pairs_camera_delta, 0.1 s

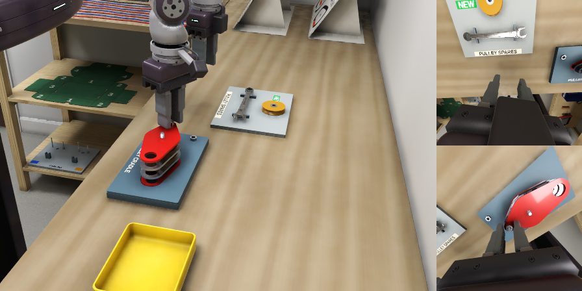R -93 -54 911, -5 85 52, -66 36 -66, 22. L -31 -189 1068, -5 85 52, -45 45 -77, 40. Base. Camera 517, 4 -85 -52

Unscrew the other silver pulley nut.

R: position x=+1 y=+0 z=+0 rotation rx=-1.2 ry=+25.6 rz=+15.6 | L: position x=+0 y=+0 z=+0 | base forward=+0 left=+0 turn_left=+0.0
